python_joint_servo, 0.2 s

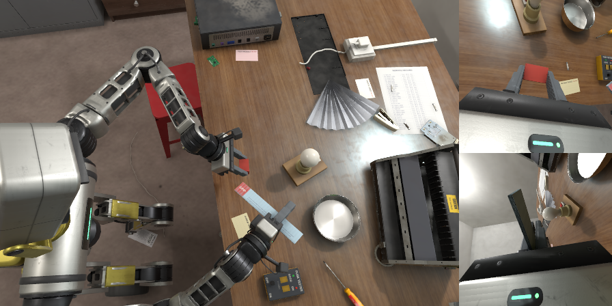R joints 41 4 -25 95 -144 50 74, 608 28 200, 72 67 -17, -4 -21 -98, 3. L joints 84 57 -83 123 -126 70 71, 497 180 118, 63 -13 -76, -4 -99 14, 43. Torso joints 276. Camera 433 -118 1001, 3 36 -93, 100 -5 1
right.servo_j([0.717, 0.065, -0.438, 1.659, -2.509, 0.879, 1.285])
right.gripper.move(0.003)
left.servo_j([1.460, 0.994, -1.451, 2.143, -2.194, 1.225, 1.241])
left.gripper.move(0.043)
torso.move(0.276)

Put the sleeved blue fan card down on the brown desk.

right.servo_j([0.744, -0.007, -0.491, 1.553, -2.549, 0.827, 1.256])
right.gripper.move(0.006)
left.servo_j([1.454, 1.103, -1.427, 2.166, -2.081, 1.079, 1.028])
left.gripper.move(0.033)
